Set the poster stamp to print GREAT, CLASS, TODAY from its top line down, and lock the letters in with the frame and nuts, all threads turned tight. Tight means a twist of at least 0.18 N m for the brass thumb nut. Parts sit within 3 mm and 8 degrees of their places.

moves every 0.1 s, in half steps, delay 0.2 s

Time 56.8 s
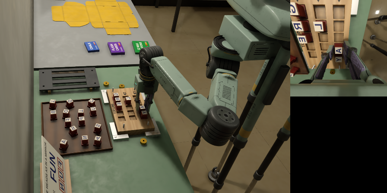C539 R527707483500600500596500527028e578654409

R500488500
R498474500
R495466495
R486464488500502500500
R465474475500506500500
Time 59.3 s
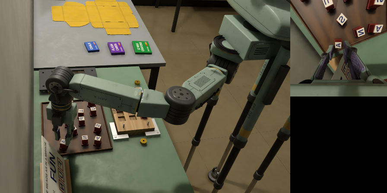C539 R457704429500600500599500483028e547651424

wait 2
R498508500
R496518499500498500500
R498526500
R500526500
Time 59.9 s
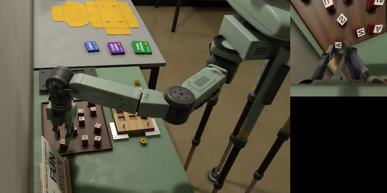C539 R457706429500600500599500484028e546652424

R500520500
R500514500
hold
hold
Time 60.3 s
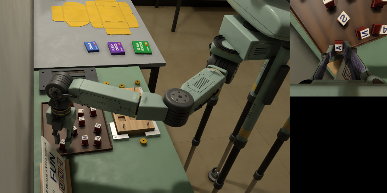C539 R457710429500600500599500484028e547654424

R500500500500500500484
hold
hold
hold
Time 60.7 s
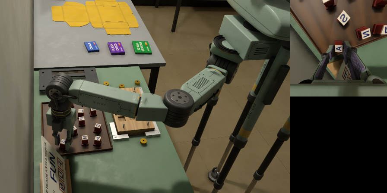C539 R457711429500600500599500484024e547654424

hold
hold
hold
hold
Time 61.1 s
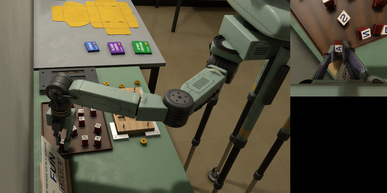C539 R457711429500600500599500484020e547654424

hold
hold
R500486500
R500470500
R501452502
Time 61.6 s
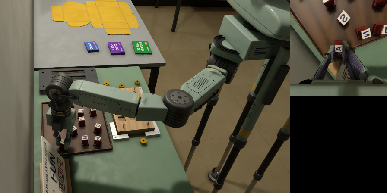C539 R457709429500600500599500484020e547653424

R506444508500498500500
R522452520500494500500
R539470534500490500500
R557486553500486500500
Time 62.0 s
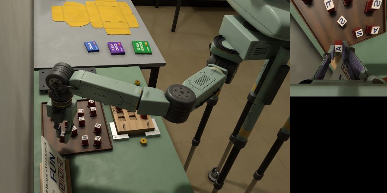C539 R460698432500600500599500487020e548648424

R572496569500482500500e549508469
R582500577502480499500e548510470
R586502578502480499500e545502476
R588500581502478499500
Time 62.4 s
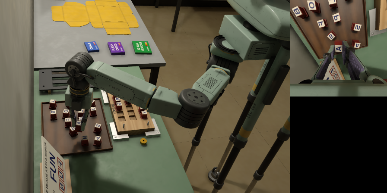C539 R473697445499600499600501499020e559648417

R586500580502478499500
R586504580503478497500
R581508575503480497500
R568516566500482498500
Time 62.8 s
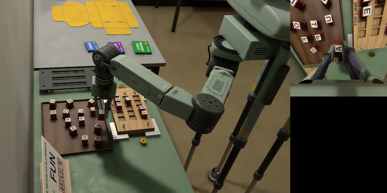C539 R492698462499600500599501515020e567647413

R555522554500486498500
R539520536502490499500
R523514522502494499500
R510508511
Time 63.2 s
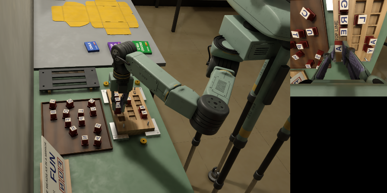C539 R504702474500600500597500526020e570647412

hold
hold
hold
hold
hold
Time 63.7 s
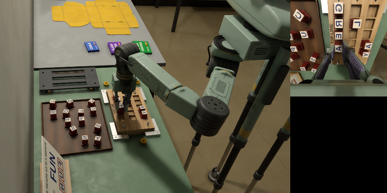C539 R505702475500600500596500526020e569648412

hold
R500502500
R500506500
R500510498
R500512498
R500512500
R500510500
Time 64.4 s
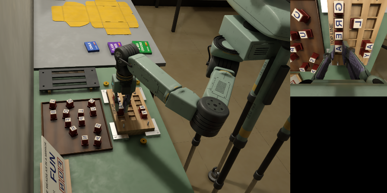C539 R505704475500600500596500526020e570649412

R500510500
R500510500
R500506500500500502500
hold
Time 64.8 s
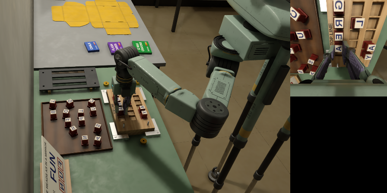C539 R505707475500600500596500526020e570650412

hold
R500500500500500500510
R500500500500500500508
hold
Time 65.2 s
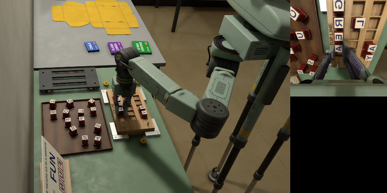C539 R505707475500600500596500526022e570650412

hold
hold
hold
R500488500
R498474501
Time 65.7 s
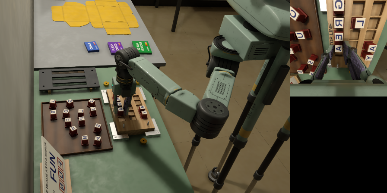C539 R505707475500600500596500526028e570650412

R493464502500498500500
R485464503500496498500
R464476506500490498500
R440490510500482500500
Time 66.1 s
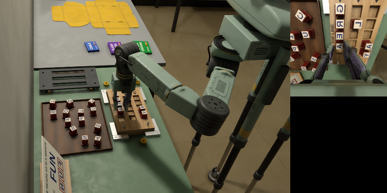C539 R503699476500600500596500529028e568646413

R416496517500476500500
R401500519500472500500e424498541
R396500520500472502500e423502547
R394502520500472502500
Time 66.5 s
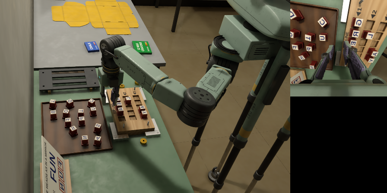C539 R486698478501600500590499543028e555645420

R394504520500470502500
R399510517500472502500
R414520514500476502500
R431526512499480504500
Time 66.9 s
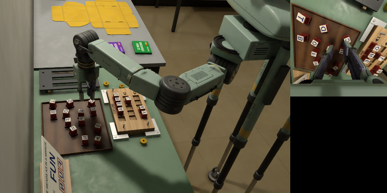C539 R462700483501600500578499563028e538645432

R453524509499486504500
R470516503500492502500
R487508501
hold
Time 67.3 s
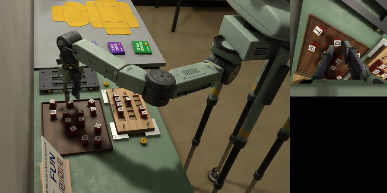C539 R453704484501600500572499570028e531647440

hold
hold
hold
hold
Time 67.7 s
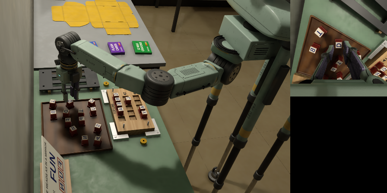C539 R453704484500600500572500570028e531647440

hold
R500508500
R500516500500498500500
R500524500
R500526500
R500522500
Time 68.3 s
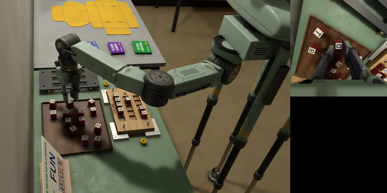C539 R453708484500600500571500570028e531649439

R500514500
hold
hold
R500500500500500500484
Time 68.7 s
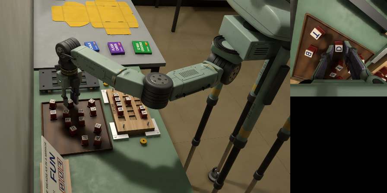C539 R453711484500600500571500570028e531650439

hold
hold
hold
hold
hold
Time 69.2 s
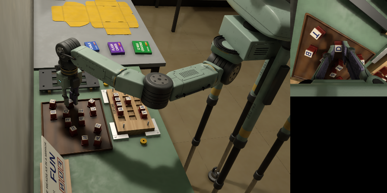C539 R453711484500600500571500570020e531650439

hold
hold
hold
R500500500500500500490
hold
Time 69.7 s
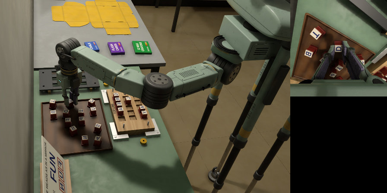C539 R453711484500600500571500570020e531650439

hold
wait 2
R500486500
R500470500
R508448502500492500500
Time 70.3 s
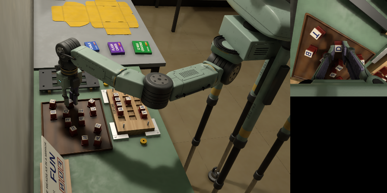C539 R453711484500600500571500570020e531650439

R518436502500482500500
R534438502500466500500
R549450502500448500500
R563472503500434498500
